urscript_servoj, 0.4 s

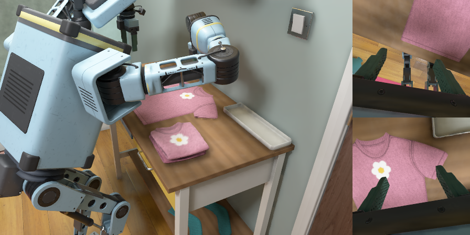R joints 130 44 -86 104 89 -97 77, 537 -222 175, 18 -7 -98, -29 -96 1, 84. L joints 149 29 -90 113 119 -93 74, 394 83 248, 0 0 -100, -19 -98 0, 83. Torso joints 367. Base. Camera -391 -940 659, 62 58 -52, 69 -73 1
servoj([2.2709, 0.7601, -1.4996, 1.8157, 1.5471, -1.6950, 1.3435]) # right
rq_move(60) # right
servoj([2.5984, 0.4998, -1.5702, 1.9669, 2.0717, -1.6245, 1.2847]) # left
rq_move(62) # left
set_torso([0.367])
set_base([0.000, 0.000, 0.0000])

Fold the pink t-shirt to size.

servoj([2.2280, 0.5910, -1.5253, 1.6849, 1.4585, -1.6464, 1.4017]) # right
rq_move(77) # right
servoj([2.5428, 0.4923, -1.6100, 2.0726, 1.9952, -1.5364, 1.2817]) # left
rq_move(80) # left
set_base([0.000, 0.000, -0.0001])
